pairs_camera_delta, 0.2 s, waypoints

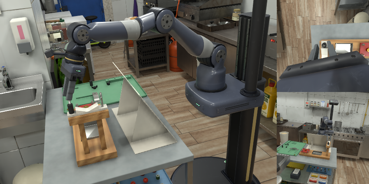R -255 11 944, -24 94 24, -52 -33 79, 31. Base. Camera 1556, -8 -90 -43

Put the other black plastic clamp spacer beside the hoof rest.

position x=+0 y=-1 z=-1 rotation rx=-0.1 ry=+0.0 rz=+0.1 | base forward=+0 left=+0 turn_left=+0.0
